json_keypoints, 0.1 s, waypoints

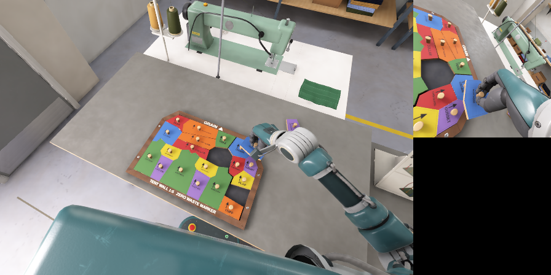R 441 -103 84, 0 0 -100, 85 52 0, 4, tips 15 36 124, 24 55 125, 6 55 125, -10 43 56, -22 42 51. Base. Head 13 62. Camera 115 10 694, 46 11 -88, 22 -97 0
{"arm": {"points": [440.8, -102.7, 204.1, 430.8, -109.1, 84.1, 451.1, -96.8, 84.1], "thumb": [15.0, 36.0, 124.0], "index": [23.9, 54.7, 125.4], "middle": [5.8, 54.8, 124.8], "ring": [-10.1, 43.4, 55.8], "little": [-21.8, 41.8, 51.0]}, "base": [0.0, 0.0, 0.000], "head": [0.224, 1.082]}

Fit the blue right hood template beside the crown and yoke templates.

{"arm": {"points": [406.5, -13.7, 196.9, 399.3, -20.5, 76.9, 413.4, -6.3, 77.0], "thumb": [16.8, 44.4, 122.1], "index": [21.9, 46.7, 123.4], "middle": [5.8, 51.1, 123.0], "ring": [-10.1, 43.0, 55.9], "little": [-21.3, 41.6, 51.2]}, "base": [0.0, -0.7, 0.000], "head": [0.211, 1.081]}
